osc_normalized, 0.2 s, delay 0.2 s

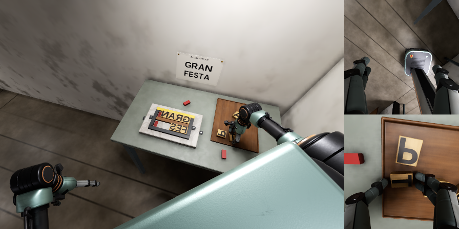R 345 -515 901, 0 0 -100, 85 -53 0, 58, tips 0 -38 146, 12 36 147, -12 37 147. L 363 279 1001, 0 0 -100, 0 -100 0, 126, tips 0 75 145, 12 -74 147, -12 -74 147. Base. Camera 119 -31 1676, 53 -24 -81, -41 -91 0

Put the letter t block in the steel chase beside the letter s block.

[-0.001, -0.002, -0.020, 0.000, 0.000, 0.000, 0.08, 0.000, 0.000, 0.000, 0.000, 0.000, 0.000, 0.000, 0.000, 0.000, 0.000, 0.000, 0.000, 0.000, 0.000, 0.000, -1.00, 0.000, 0.000, 0.000, 0.000, 0.000, 0.000, 0.000, 0.000, 0.000, 0.000, 0.000, 0.000]
